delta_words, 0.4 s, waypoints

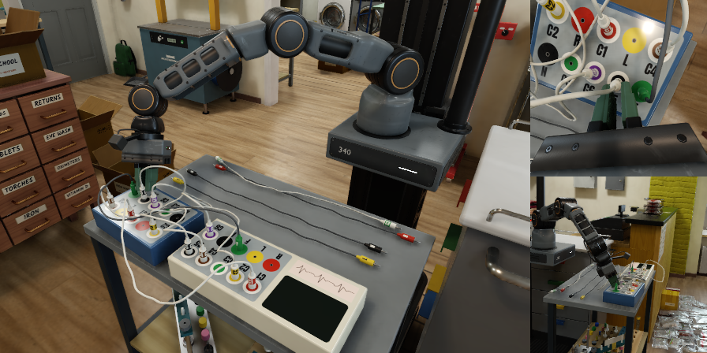R -269 450 681, -5 88 -47, -99 0 12, 11. Base. Camera 1372, 0 53 85, 100 -1 0

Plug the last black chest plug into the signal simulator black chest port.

R right 5 down 25 tipaway 1 tipright 2 close 10
